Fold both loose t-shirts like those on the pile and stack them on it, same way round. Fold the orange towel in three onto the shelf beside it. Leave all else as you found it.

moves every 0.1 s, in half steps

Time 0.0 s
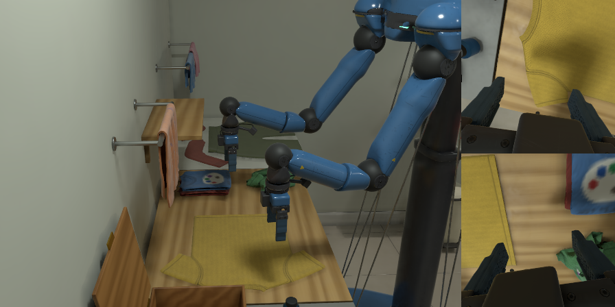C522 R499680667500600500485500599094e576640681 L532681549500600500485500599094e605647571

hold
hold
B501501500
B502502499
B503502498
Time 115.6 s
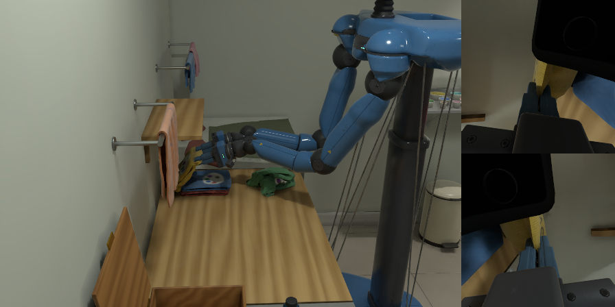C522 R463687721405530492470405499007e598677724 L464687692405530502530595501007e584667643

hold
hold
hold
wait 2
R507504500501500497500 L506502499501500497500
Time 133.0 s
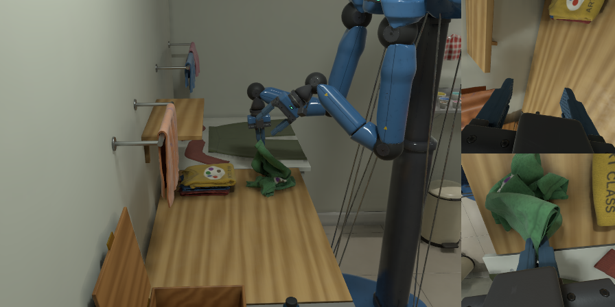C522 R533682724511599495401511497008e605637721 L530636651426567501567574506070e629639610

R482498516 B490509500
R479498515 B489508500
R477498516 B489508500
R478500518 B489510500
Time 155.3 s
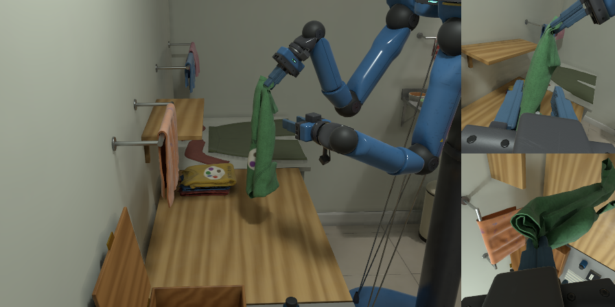C522 R531595635435572477568569525005e607620668 L546613598454507588589500547042e641637577

L486498523500532500500
L485500525500532500500
L486500527500532500500
L485498530500532500500
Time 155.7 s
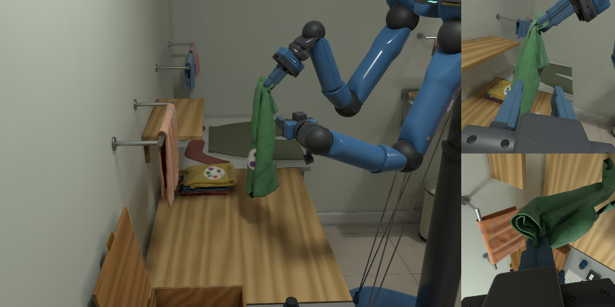C522 R531595635435572477568569525005e607620668 L542613603477507597597500523042e628632573

L484498531498532501500
L485498533498530501500
L487500533500526500500
L486500532500522500500
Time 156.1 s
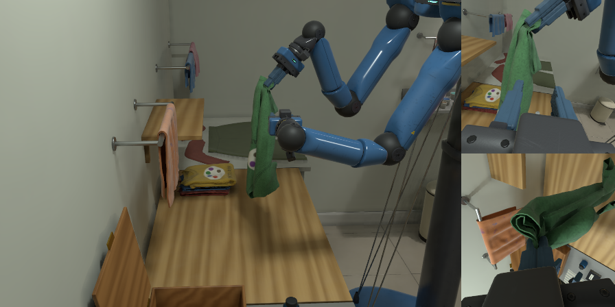C522 R530595635435572477568569525005e607620668 L539613610500507600600500500042e614626573

R500498500498500501500 L487498529499520498500
L491498524499518498500
L492500519498514501500
R503500501 L496500512
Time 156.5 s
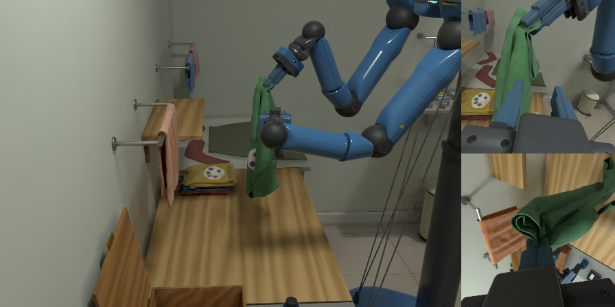C522 R530595635435572477568570524005e607620668 L536613616514507599599500486042e606621574

hold
hold
R502498499
hold
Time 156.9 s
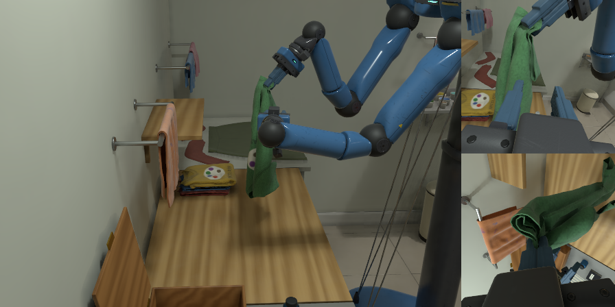C522 R531596635434572476568570524005e608620668 L536613616514507599599500486042e605620574

hold
hold
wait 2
L507506500
L511514503502500499500
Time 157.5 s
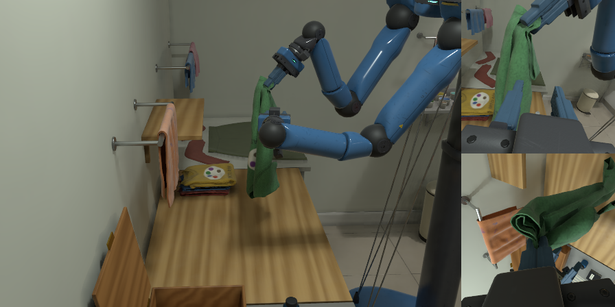C522 R530595635435572476568570524005e608620668 L537614616514507599599500486042e606621574

L514520503
L515522505
L516524507503500501500
L518526510
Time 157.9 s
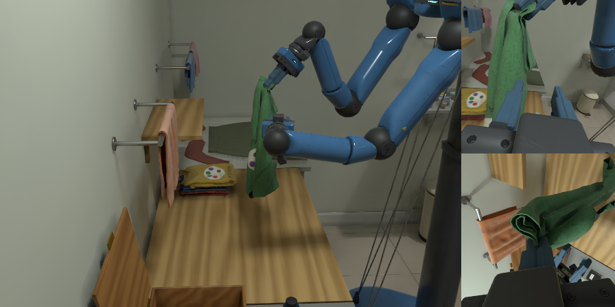C522 R531595635435572476568570524005e608620668 L540619618514505599599500486042e609623575

L517524513
L516522516502500499500
L519520519
L518516522503500501500
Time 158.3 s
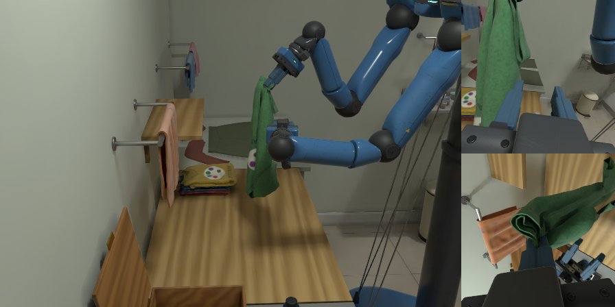C522 R531595635435572477568570524005e608620668 L544624621514504599599500486042e614626577

L515510528
L513506534
L512504539
L510502543
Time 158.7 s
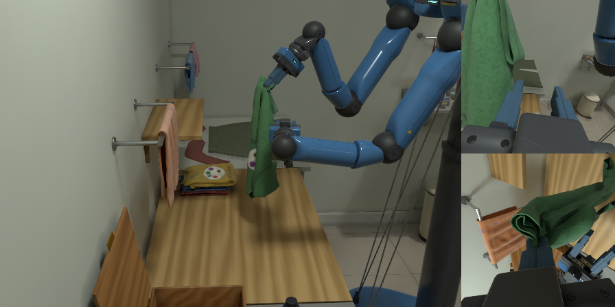C522 R531595635435572477568570524005e608620668 L546626629514504599599500486042e617628580

L505502535
L497502523
L482500513
L468498505
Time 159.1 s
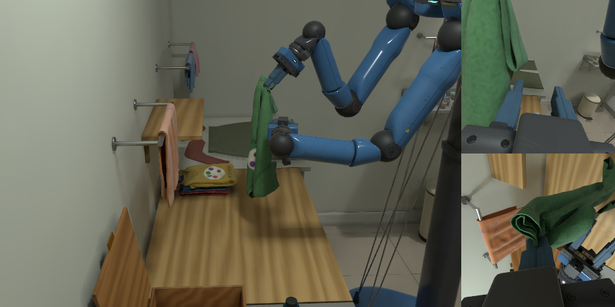C522 R531595635434572476568570524005e608620668 L545626634514504599599500486042e617628582

L463498501
L467500499
L472498500
L477496500
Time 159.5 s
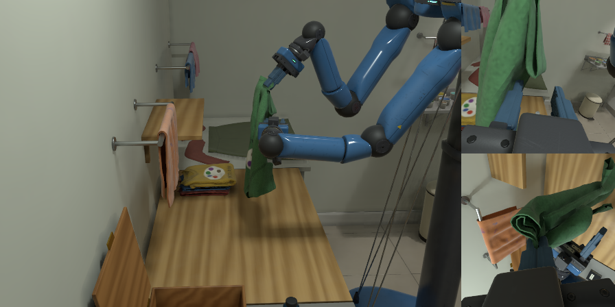C522 R530596635435572477568570524005e608620668 L538626634514503599599500486042e609624582

L481496500
L486498499
L493500500
hold
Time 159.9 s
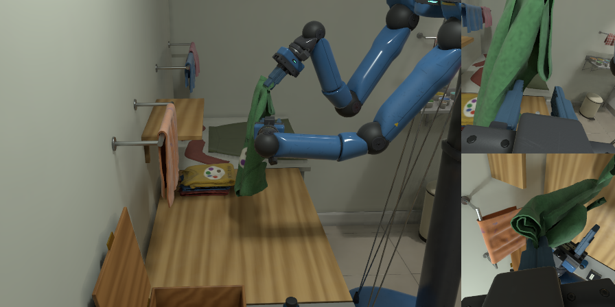C522 R531595635434572476568570524005e608620668 L534626634514503599599500486042e606621582

L500498500
hold
hold
hold
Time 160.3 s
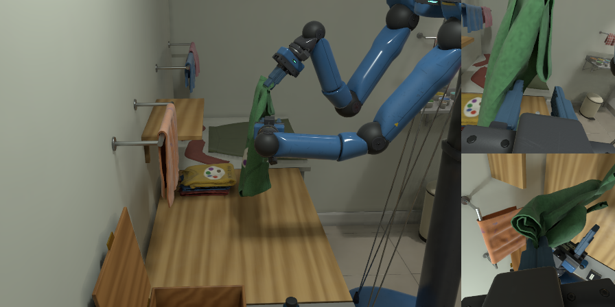C522 R531595635434572476568570524005e608620668 L534625634514504599599500486042e606621582

hold
hold
hold
hold
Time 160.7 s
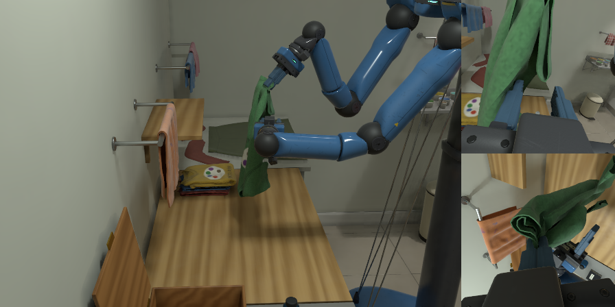C522 R530595635435572476568570524005e608620668 L534625634514504599599500486042e606621582

hold
hold
hold
hold
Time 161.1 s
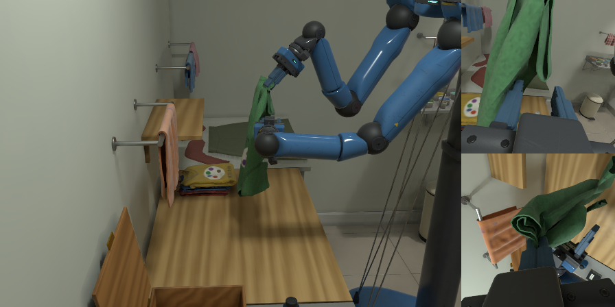C522 R531595635434572476568570524005e608620668 L534625634514504599599500486042e606621582

hold
hold
hold
hold
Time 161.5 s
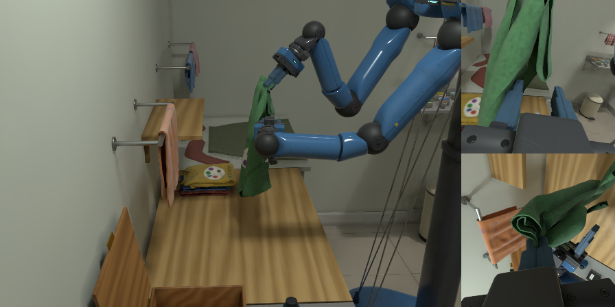C522 R531595635434572476568570524005e608620668 L534625634514504599599500486042e606621582

hold
hold
hold
hold
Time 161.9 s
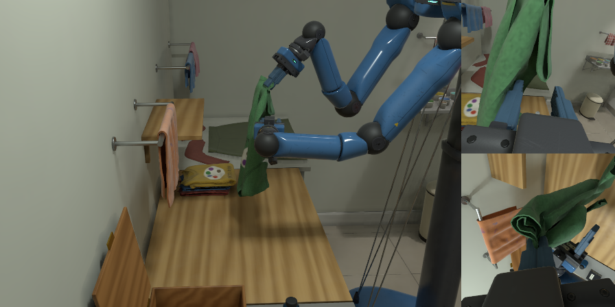C522 R531595635434572476568570524005e608620668 L534625634514504599599500486042e606621582

hold
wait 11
L501494497
L501488497
L501482495
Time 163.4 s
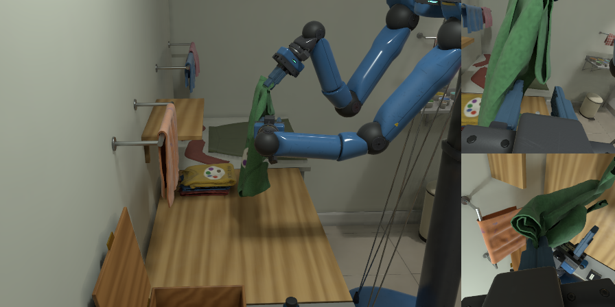C522 R530595635434572476568570524005e608620668 L534624634514504599599500486042e606621581

L500478493
L500474493
L502474492
L502476492
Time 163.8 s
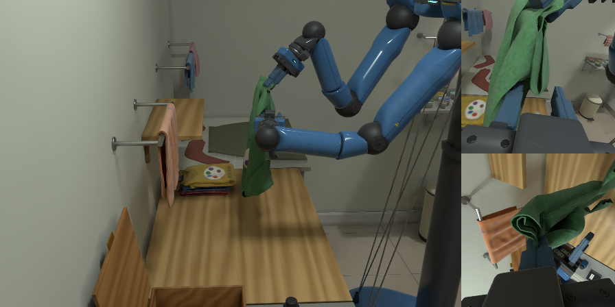C522 R531595635434572476568570524005e608620668 L534619632514504599599500486042e606621581

L501476495
L501480495
L500486496
L501492497
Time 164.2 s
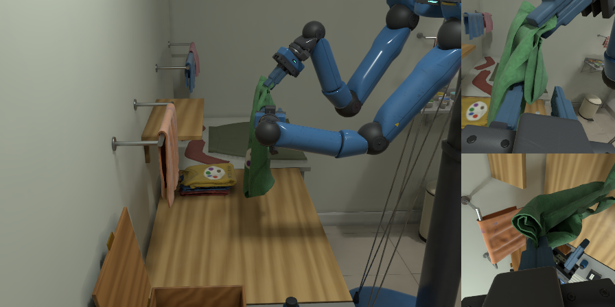C522 R531595635434572476568570524005e608620668 L534615631514504599599500486042e606621580

hold
hold
hold
hold
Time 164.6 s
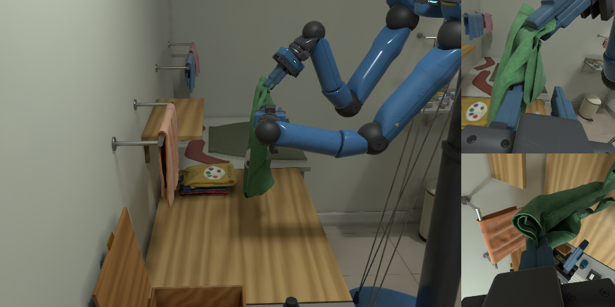C522 R531595635434572476568570524005e608620668 L534615630514504599599500486042e606621580

hold
hold
hold
L501498502
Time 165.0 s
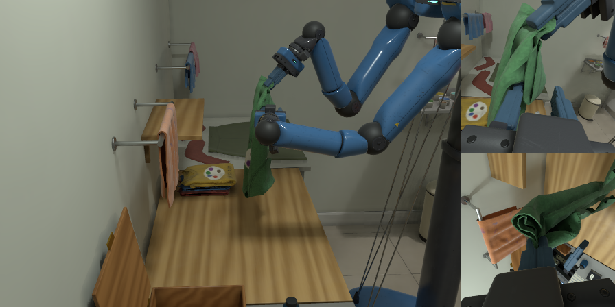C522 R531595635434572476568570524005e608620668 L534615630514504599599500486042e606621580

hold
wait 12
L498500501500500500489
L496498500500500500479
L494496501
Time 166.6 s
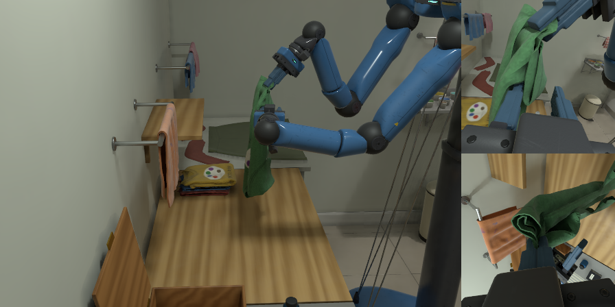C522 R531595635434572476568570524005e608620668 L534614631514504599599500486042e605621580

L494498501500500500468
L494498501
L494498501500500500475
L496498500
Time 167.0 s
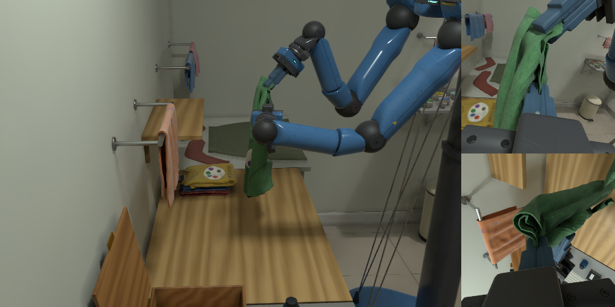C522 R531595635435572476568570524005e608620668 L532614631514504599599500486002e604620580

L496500500
hold
hold
hold
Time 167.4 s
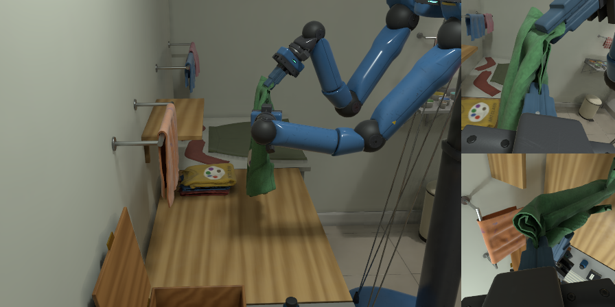C522 R531595635435572476568570524005e608620668 L532614631514504599599500486002e603619580

hold
hold
hold
hold
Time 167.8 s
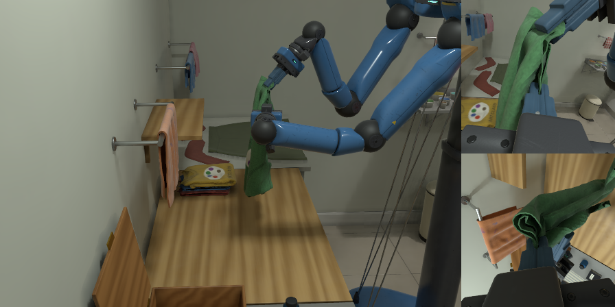C522 R531595635435572476568570524005e608620668 L532614631514504599599500486002e603619580

hold
hold
hold
hold
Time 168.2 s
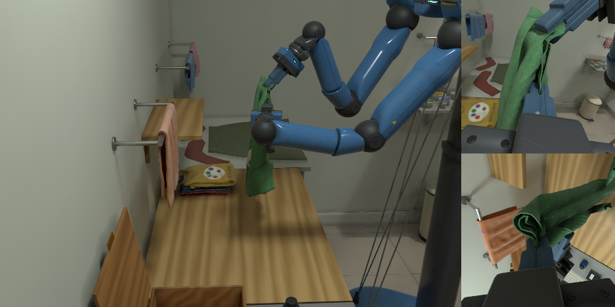C522 R531595635435572476568570524005e608620668 L532614631514504599599500486002e603619580

hold
hold
hold
hold
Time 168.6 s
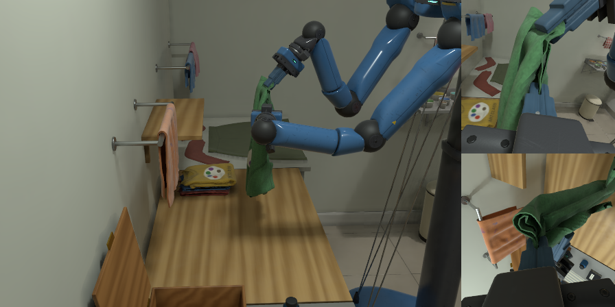C522 R531595635435572476568570524005e608620668 L532614631514504599599500486002e603619580

hold
hold
hold
hold
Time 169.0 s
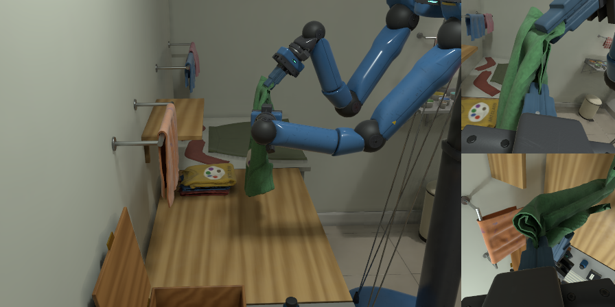C522 R531595635435572476568570524005e608620668 L532614631514504599599500486002e603619580

hold
hold
hold
hold
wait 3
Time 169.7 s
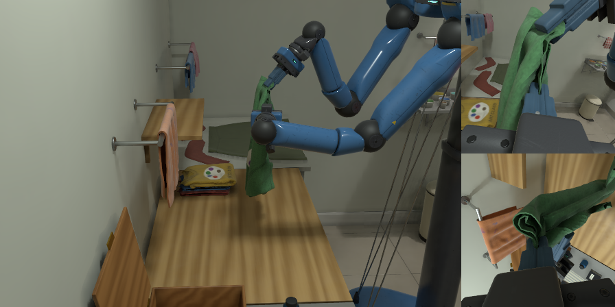C522 R530596635435572477568570525005e608620668 L532614631514504599599500486002e603619580

hold
hold
hold
R500500500500500500535
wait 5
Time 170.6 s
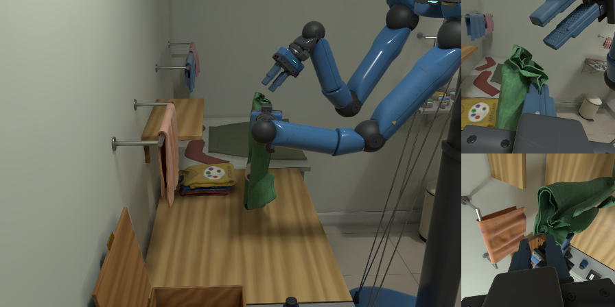C522 R530596635435572477568570525031e608620668 L532614631514504599599500486002e603619580

hold
hold
R503498501500500500540
R506498506501498502540 L501496497
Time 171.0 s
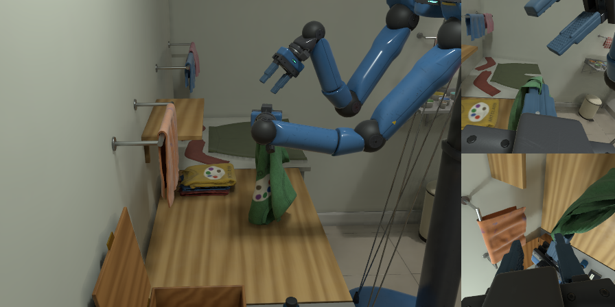C522 R531595635435572477568570524054e608620668 L532614631514504599599500486002e603619580

R511498514503494505536 L500490496497498499500
R512498521505492509500 L501488495497496499500
R514498524506490510500 L501488495497494499500
R518498526506488510500 L500484493496494500500
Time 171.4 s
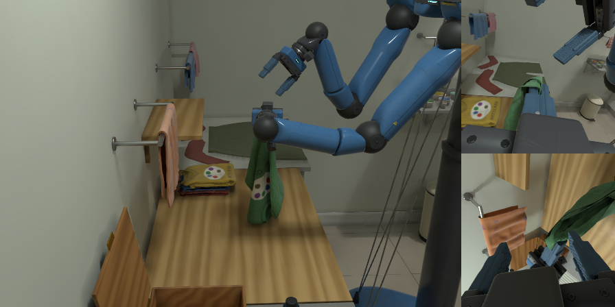C522 R533595639432569475562572531090e610623671 L532612630511506599599499489002e604620580

R519500528507488512500 L499482491496494500500
R519500528508488514500 L500482488496492500500
R519500531508486514500 L500482488496492500500
R520500533508486514500 L500482488496492500500
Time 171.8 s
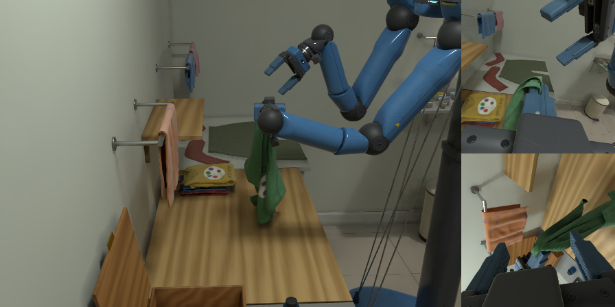C522 R537595645428563472551576541090e616628677 L532608627506510599600499494002e606621579

R520500533509484515500 L501480490496490500500
R519500531510484517500 L501478490496490500500
R517500532511484519500 L500478488493490500500
R515504533511482519500 L500478488493490500500
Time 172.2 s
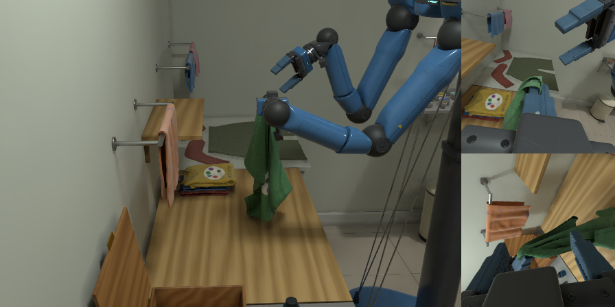C522 R541595652424556467535578552090e623632683 L531604625498514599600499502002e607622578

R514508531512482521500 L498476489494490501500
R512516532513482522500 L499476491494490501500
R512522532515482521500 L499476491493488500500
R512526532515482521500 L500476493493488500500
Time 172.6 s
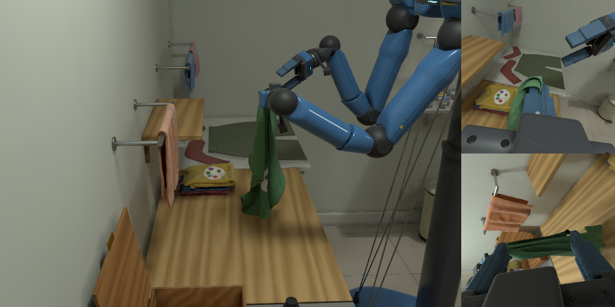C522 R544599660421547461514576564090e636636690 L531599623490519598599500510002e608622577

R512530532513482522500 L501476495495488499500
R511536531513484522500 L500476496493488497500
R512542528514482524500 L499476494492488498500
R511544526514482524500 L500476493492488498500
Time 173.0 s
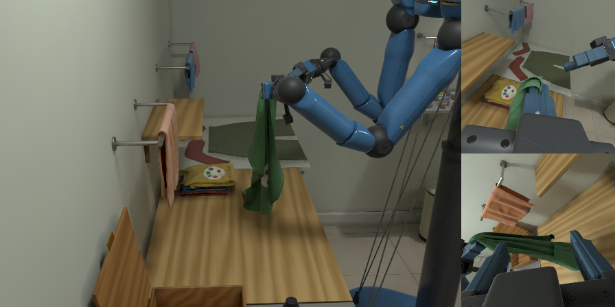C522 R546605666419539456495570571090e652639693 L531594622483524595598499518002e608622577

R511546526514482524500 L500476493493488497500
R509548523515482521500 L500476496493488497500
R507548519515482521500 L500478496493488497500
R507544515514482524500 L500478496493488497500
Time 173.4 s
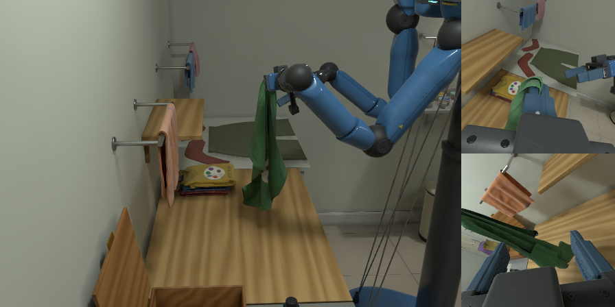C522 R548617671420529447470557576090e664639692 L531589620474531591596498528002e607622577

R507542512514482524500 L501478495492488498500
R508540509513486522500 L501478495493488500500
R508540509514490524500 L500480496495488499500
R505540509514490524500 L501480497493490497500
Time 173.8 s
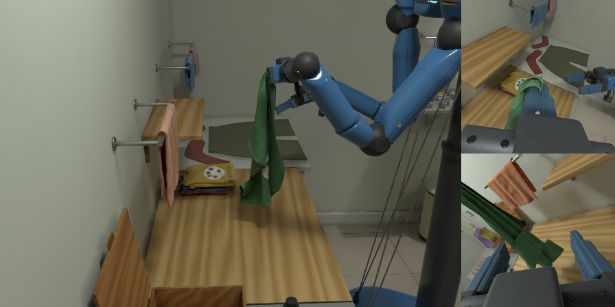C522 R550626674422520441452542577090e670638690 L531584619466536587593499537002e606621577

R504538507513490522500 L501480497493490497500
R505538504513492522500 L501482497495490499500
R505538504512492523500 L501484497495490499500
R505536504511492522500 L501486497495492499500
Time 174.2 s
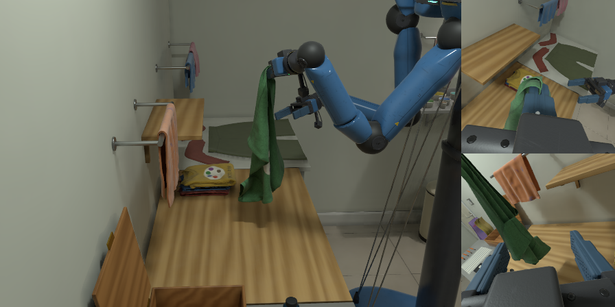C522 R551635675423513437441525577090e672638689 L531580618460541582590499544002e603619577

R505534504511492519500 L501486497495492499500
R504532502510494517500 L501486497496492498500
R501530502509494515500 L501486497496492498500
R501526502508494514500 L501488497495494499500
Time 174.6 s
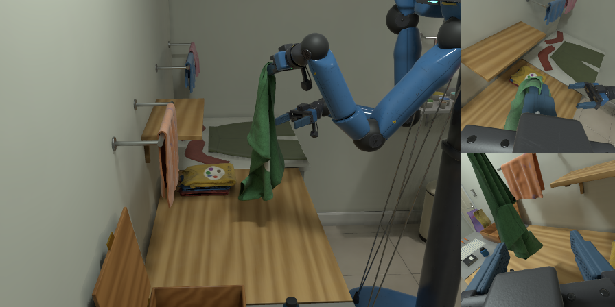C522 R551642676426507434434511575090e671638688 L531577618456544578587499549002e601618578

R503524501507496512500 L502490499496494500500
R502522499507496512500 L500492500497494499500
R502520499506496510500 L502492499497496499500
R503512501503496505500 L502494499
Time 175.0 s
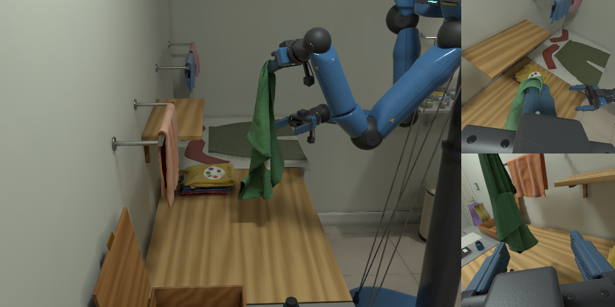C522 R552647676427504431431501573090e669638689 L531576617454547575585500552002e600616578

R502504499501498502500 L500496500500498500500
L500498500
R500500500
hold
hold
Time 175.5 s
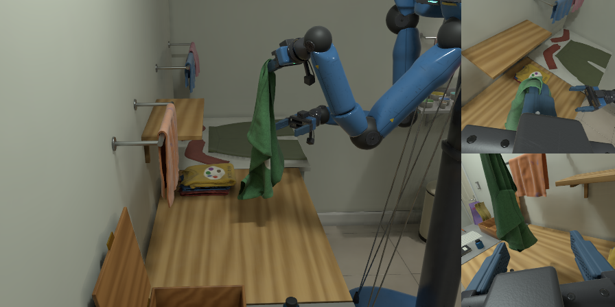C522 R552648676428503431431500572090e669638689 L531575617453547575585500553002e600616578

hold
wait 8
R495496496500496500460 L503500501
R490494492502492499460 L505500501
R487492489502490499460 L507500500
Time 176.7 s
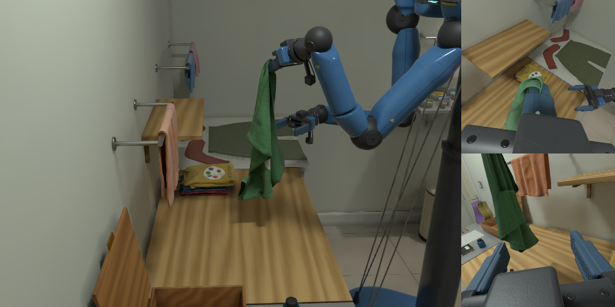C522 R551647675429504429429500571090e667638690 L532575617453547575585500553002e600616578

R486490488502488499500 L507498500
R484488484502486499460 L509498499
R481488481502486499466 L509500499
R479486477502484499500 L512500500
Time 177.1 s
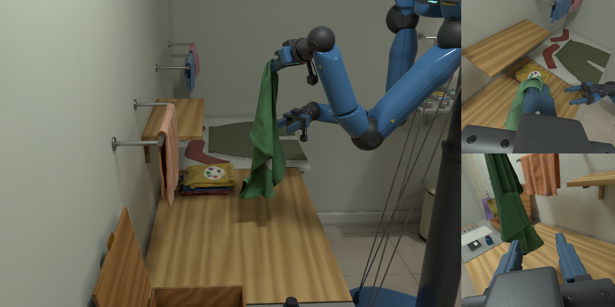C522 R547645671437505422422499563050e660639692 L534575617453547575585500553002e601617578

R478484476503482498500 L512500500
R478484476503480498500 L512500500
R478484471503478498500 L513498502
R479484468503478498500 L514498501
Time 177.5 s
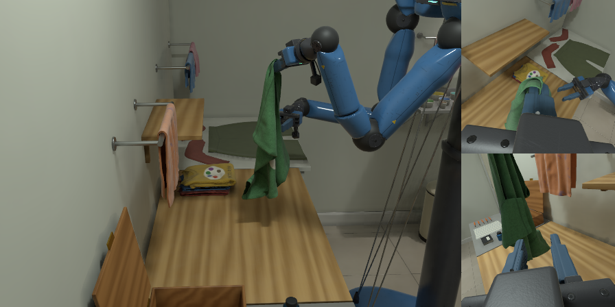C522 R542642665450508414413499550036e648638695 L536575618453547575585500553002e602618578

R479482466503478498500 L514500501
R479482466503478498500 L514500501
R481482465503478498500 L514498501
R482482462503478498500 L513498499
